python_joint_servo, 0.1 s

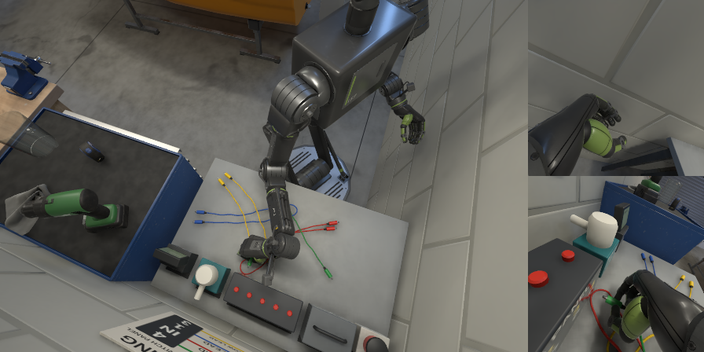R joints -2 14 35 105 -30 -112 108, 227 -568 30, 14 -24 -96, -86 -50 0, 1, tips 17 35 106, 18 57 108, 6 45 63, -10 42 56, -22 41 51. L joints -55 14 -2 137 -9 -20 100, 274 185 80, 61 -66 -45, -66 -73 18, 27, tips 15 -26 124, 21 -68 126, 4 -68 126, -12 -68 122, -28 -71 109. Torso joints 474. Base. Camera 345 -519 954, -34 19 -92, 62 78 -7
right.servo_j([-0.033, 0.245, 0.619, 1.831, -0.516, -1.947, 1.878])
right.gripper.move(0.001)
right.move_thumb(0.017, 0.035, 0.106)
right.move_index(0.018, 0.057, 0.108)
right.move_middle(0.006, 0.045, 0.063)
right.move_ring(-0.010, 0.042, 0.056)
right.move_little(-0.022, 0.041, 0.051)
left.servo_j([-0.955, 0.242, -0.033, 2.388, -0.159, -0.348, 1.740])
left.gripper.move(0.027)
left.move_thumb(0.015, -0.026, 0.124)
left.move_index(0.021, -0.068, 0.126)
left.move_middle(0.004, -0.068, 0.126)
left.move_ring(-0.012, -0.068, 0.122)
left.move_little(-0.028, -0.071, 0.109)
torso.move(0.474)
base.move(0.000, 0.000, 0.000)

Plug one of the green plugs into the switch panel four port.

right.servo_j([0.043, 0.249, 0.666, 1.753, -0.555, -1.921, 1.792])
right.gripper.move(0.000)
right.move_thumb(0.020, 0.054, 0.094)
right.move_index(0.023, 0.038, 0.095)
right.move_ring(-0.010, 0.042, 0.057)
right.move_little(-0.021, 0.041, 0.051)
left.move_index(0.021, -0.069, 0.125)
left.move_middle(0.004, -0.067, 0.125)
left.move_little(-0.027, -0.070, 0.109)
